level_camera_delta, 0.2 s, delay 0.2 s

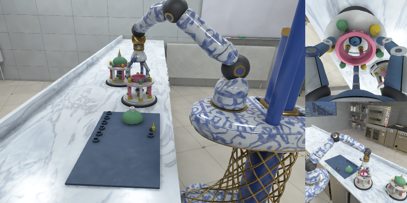R -70 360 1141, 0 100 0, -74 0 67, 109, tips 0 -63 147, 54 31 147, -54 31 147. Base. Camera 509, 1 41 91, 100 -2 0

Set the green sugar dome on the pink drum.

R500474500500500500501t500500500i500500500m500500500
